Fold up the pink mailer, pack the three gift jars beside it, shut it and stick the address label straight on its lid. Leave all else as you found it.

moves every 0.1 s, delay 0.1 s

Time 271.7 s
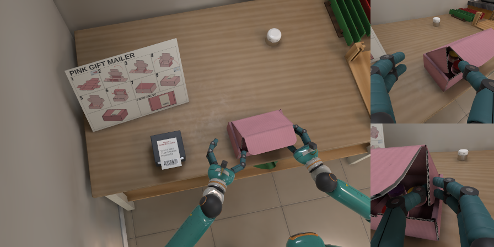C570 R596808354457517589590504542000t500492645i512508646m488508646e683811262 L536790330537536586592500460090t500554646i512447647m488447647e472785220

L496488508492516502500e482439519
L495488509492515502500e493460517
L497489509493515502500e502483518
L499488509493518502500e509496522
L500485510492521502500
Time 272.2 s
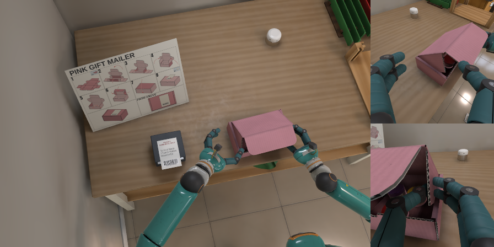C570 R596809354458517589590504542000t500492645i512508646m488508646e682811262 L535784335560550563573496432090t500554646i512447647m488447647e465760233

L501487507493518501500
L501495503
hold
L500500500
hold
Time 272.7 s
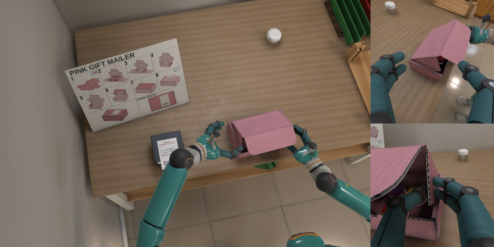C570 R596808354458517589590504542000t500492645i512508646m488508646e682811262 L536780337570554546559492419090t500554646i512447647m488447647e469758240

L509503502t500495500i500505500m500504500
L525507506499500500500
L536510510499501499500i500505500m500504500
L538511511499500499500t500501500i500501500m500500499
L536511510t500497500i500503500m500503500
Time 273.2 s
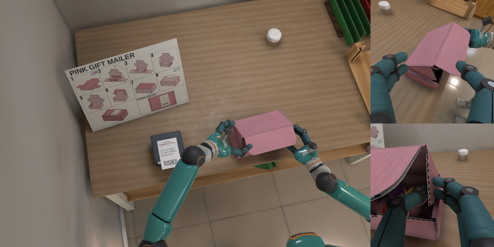C570 R596808354458517589590504542000t500492645i512508646m488508646e682811262 L547783339571554545558491419081t500549646i512452647m488451647e472760244

L533512509t500502500i500501500m500501500
L527514506501499501500t500497500i500505500m500504500
L519515502504498503500t500500499i500499500m500501500e505502505
L512515497506497505500t500496500i500503500m500503500e498500499
L506515494508496506500t500500499i500498500m500499500e495502494
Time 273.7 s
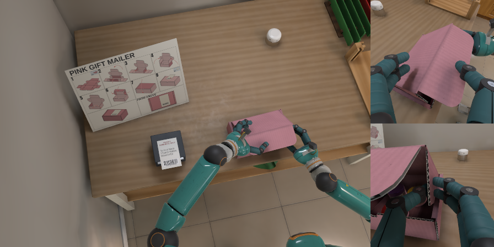C570 R596808354457517589590504542000t500492645i512508646m488508646e682811262 L562790342568555548560495420078t500548646i512454647m488453647e479763252

L503512494507497505500t500501500e495503494
L500506497m500499500e498501496
Li500499500e500500499
hold
hold
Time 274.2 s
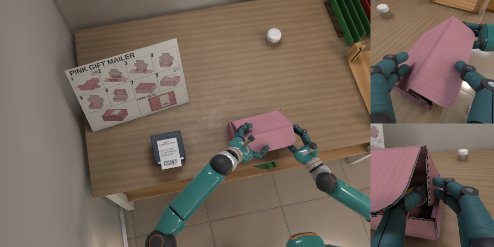C570 R596808354457517589590504542000t500492645i512508646m488508646e683811262 L562794341563555555563504422079t500549645i512453647m488453647e478763250

hold
Rt500504498i500498499m500495498
Rt500499500i500499500m500499500
Rt500498500i500502500m500502500
Rt500497500i500503500m500503500
Rt500497500i500504500m500504500
Rt500492500i500508500m500508500
Rt500484500i500516500m500515500
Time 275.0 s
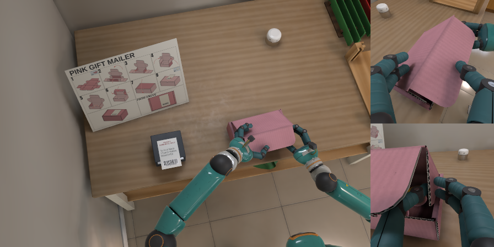C570 R595809354457517589590504543006t500488645i512511646m488512647e683811262 L562794340563555554563504422079t500549645i512453647m488453647e478763250

Rt500477500i500522500m500522500
Rt500473500i500525501m500525500
Rt500476500i500525500m500524500
Ri500517500
hold
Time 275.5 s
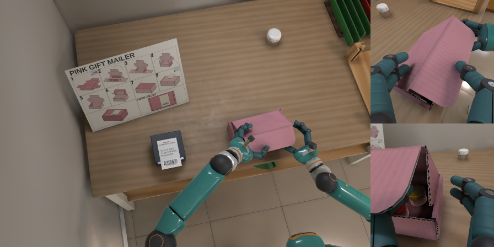C570 R596809354457517589590504543068t500456646i512542647m488542647e683811262 L562794340563555554563504422079t500549645i512453647m488453647e478763250

hold
hold
R506498494t500499500
R516495483 Lt500499500
R528490480
